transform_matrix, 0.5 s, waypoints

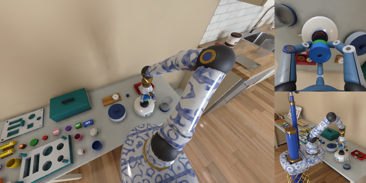R 421 -54 173, 0 0 -100, 30 95 0, 49, tips 0 -33 146, 27 16 146, -30 16 146. Base. Head -17 53. Camera 12 129 830, 58 -17 -80, -29 -96 0
matrix: -0.953 0.302 0.001 0.421 0.302 0.953 0.004 -0.054 0.001 0.004 -1.000 0.173; gripper: 0.049; thumb: 0.000 -0.033 0.146; index: 0.027 0.016 0.146; middle: -0.030 0.016 0.146
base: 0.000 0.000 0.000
head: -0.292 0.920

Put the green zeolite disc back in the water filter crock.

matrix: -0.953 0.302 0.003 0.420 0.302 0.953 0.004 -0.054 -0.002 0.005 -1.000 0.128; gripper: 0.034; thumb: 0.000 -0.021 0.143; index: 0.015 0.008 0.141; middle: -0.016 0.007 0.141
